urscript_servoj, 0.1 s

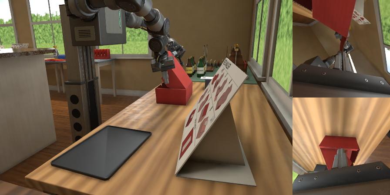R joints 92 32 -117 117 -44 -12 65, 461 -127 934, 10 35 -93, -97 -19 -18, 0. L joints 62 56 -98 106 4 42 20, 444 135 1047, -4 -100 0, 78 -3 62, 2. Torso joints 814. Base. Camera 686 -1199 1146, -29 92 -26, 96 29 -3
servoj([1.6069, 0.5603, -2.0419, 2.0417, -0.7702, -0.2138, 1.1393]) # right
rq_move(255) # right
servoj([1.0807, 0.9855, -1.7132, 1.8555, 0.0747, 0.7380, 0.3423]) # left
rq_move(251) # left
set_torso([0.814])
set_base([0.000, 0.000, 0.0000])

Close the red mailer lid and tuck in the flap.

servoj([1.5297, 0.5540, -2.0202, 1.9289, -0.7143, -0.1137, 1.2659]) # right
rq_move(254) # right
servoj([1.0815, 0.9839, -1.7141, 1.8524, 0.0726, 0.7409, 0.3420]) # left
rq_move(255) # left
set_base([0.000, 0.000, -0.0001])
